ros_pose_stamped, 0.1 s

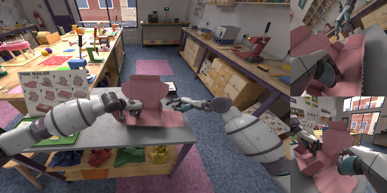R 639 -198 61, -7 50 -86, 87 45 19, 0, tips 45 96 117, 40 137 149, 8 50 80. L 653 54 23, 14 -5 -99, -60 79 -12, 0, tips 18 -53 151, 25 -64 155, 9 -55 79. Base. Head 0 42. Camera 191 0 605, 75 0 -67, 0 -100 0
right_pose: {position: {x: 0.6386, y: -0.1985, z: 0.0607}, orientation: {x: -0.481, y: -0.836, z: -0.208, w: 0.162}}
right_gripper: {position: 0.0000}
right_thumb: {thumb_x: 0.0445, thumb_y: 0.0958, thumb_z: 0.1169}
right_index: {index_x: 0.0398, index_y: 0.1366, index_z: 0.1492}
right_middle: {middle_x: 0.0078, middle_y: 0.0504, middle_z: 0.0805}
left_pose: {position: {x: 0.6525, y: 0.0540, z: 0.0226}, orientation: {x: -0.320, y: 0.945, z: -0.047, w: 0.056}}
left_gripper: {position: 0.0000}
left_thumb: {thumb_x: 0.0181, thumb_y: -0.0531, thumb_z: 0.1512}
left_index: {index_x: 0.0250, index_y: -0.0643, index_z: 0.1550}
left_middle: {middle_x: 0.0085, middle_y: -0.0555, middle_z: 0.0789}
base: {forward: 0.0000, left: 0.0000, turn_left: 0.000}
head: {pan: 0.000, tilt: 0.733}

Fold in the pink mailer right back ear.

right_pose: {position: {x: 0.6444, y: -0.1904, z: 0.0571}, orientation: {x: -0.512, y: -0.793, z: -0.252, w: 0.213}}
right_thumb: {thumb_x: 0.0450, thumb_y: 0.0955, thumb_z: 0.1175}
right_middle: {middle_x: 0.0078, middle_y: 0.0504, middle_z: 0.0804}
left_pose: {position: {x: 0.6557, y: 0.0539, z: -0.0014}, orientation: {x: -0.320, y: 0.945, z: -0.047, w: 0.053}}
left_gripper: {position: 0.0004}
left_thumb: {thumb_x: 0.0256, thumb_y: -0.0818, thumb_z: 0.1377}
left_index: {index_x: 0.0317, index_y: -0.0311, index_z: 0.1380}
left_middle: {middle_x: 0.0086, middle_y: -0.0555, middle_z: 0.0788}
base: {forward: 0.0001, left: 0.0000, turn_left: 0.000}
